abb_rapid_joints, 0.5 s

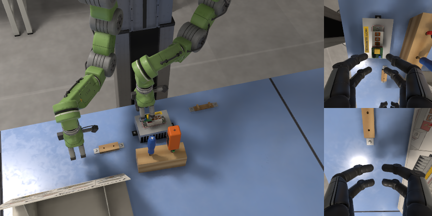R joints 32 -15 31 94 124 143 92, 368 -376 81, 0 0 -100, 100 0 0, 16, tips 18 -16 131, 18 16 131, -18 16 130, -18 -16 131. L joints -53 -26 70 66 125 141 -2, 304 -98 147, 0 -1 -100, 100 0 0, 41, tips 19 25 147, 18 -31 147, -18 -23 146, -18 23 146. Torso joints 750. Base. Camera 1110 -315 1319, -56 20 -81, 28 96 5
T_ROB_R: MoveAbsJ [31.8,-14.9,31.0,94.1,124.3,142.5,92.2], vmax, fine, tool0;
T_ROB_R: g_MoveTo 15.7;
T_ROB_R: Set_thumb [18.4,-16.0,131.0];
T_ROB_R: Set_index [18.4,15.6,130.6];
T_ROB_R: Set_middle [-18.4,15.8,130.1];
T_ROB_R: Set_ring [-18.4,-15.7,130.7];
T_ROB_L: MoveAbsJ [-52.8,-26.1,70.1,65.9,125.2,141.4,-1.9], vmax, fine, tool0;
T_ROB_L: g_MoveTo 40.6;
T_ROB_L: Set_thumb [18.8,25.4,146.7];
T_ROB_L: Set_index [18.4,-31.2,146.5];
T_ROB_L: Set_middle [-18.4,-22.6,146.5];
T_ROB_L: Set_ring [-18.4,22.5,146.4];
Set_torso [749.6];
Set_base [0.0,0.0,0.0];

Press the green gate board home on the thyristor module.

T_ROB_R: g_MoveTo 15.9;
T_ROB_R: Set_thumb [18.4,-16.5,131.0];
T_ROB_R: Set_index [18.4,15.7,130.6];
T_ROB_R: Set_middle [-18.4,15.9,130.0];
T_ROB_R: Set_ring [-18.4,-15.4,130.5];
T_ROB_L: MoveAbsJ [-52.8,-30.5,91.9,55.0,112.0,157.4,-15.1], vmax, fine, tool0;
T_ROB_L: g_MoveTo 41.2;
T_ROB_L: Set_thumb [18.9,28.3,146.8];
T_ROB_L: Set_index [18.4,-29.3,146.5];
T_ROB_L: Set_middle [-18.4,-28.0,146.8];
T_ROB_L: Set_ring [-18.4,27.2,146.7];
Set_base [0.1,0.0,0.0];
